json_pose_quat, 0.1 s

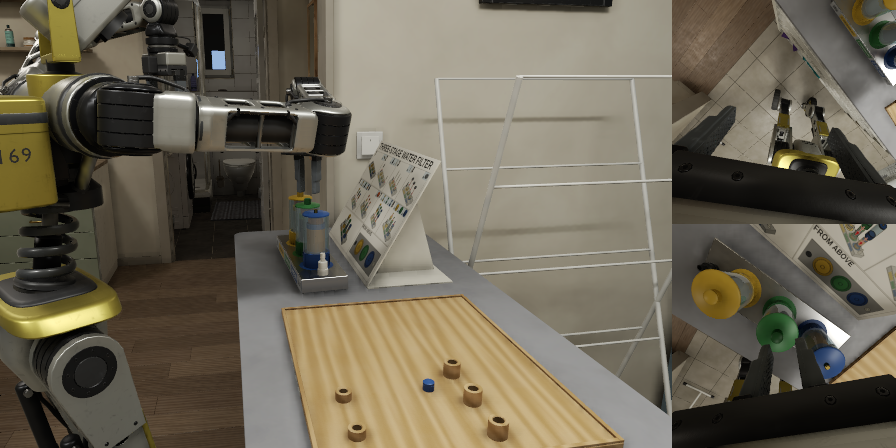R 506 -83 191, 0 -1 -100, 28 -96 1, 28. L 320 180 361, 0 0 -100, 0 -100 0, 110. Base. Camera -294 -958 414, 69 68 -25, 70 -71 0
{"right": {"position": [0.506, -0.083, 0.191], "rotation": [0.003, 0.990, 0.144, 0.001], "gripper": 0.028}, "left": {"position": [0.320, 0.180, 0.361], "rotation": [0.000, 1.000, 0.000, 0.000], "gripper": 0.110}, "base": [0.000, 0.000, 0.000]}

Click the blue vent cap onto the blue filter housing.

{"right": {"position": [0.490, -0.118, 0.199], "rotation": [0.003, 0.996, 0.093, 0.002], "gripper": 0.030}, "left": {"position": [0.321, 0.180, 0.361]}}
